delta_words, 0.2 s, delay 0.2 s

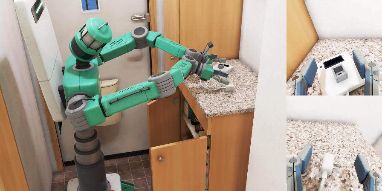R 383 772 1588, 92 36 -13, -14 0 -99, 75. L 396 763 1839, 82 29 49, 52 0 -86, 65. Base. Camera 1805, -3 47 88, 100 6 0

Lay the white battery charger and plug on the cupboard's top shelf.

R right 11 down 12 near 3 tipnear 1 cw 1 tipright 3 L right 9 down 12 away 4 tipaway 2 ccw 2 tipright 2 B500500500
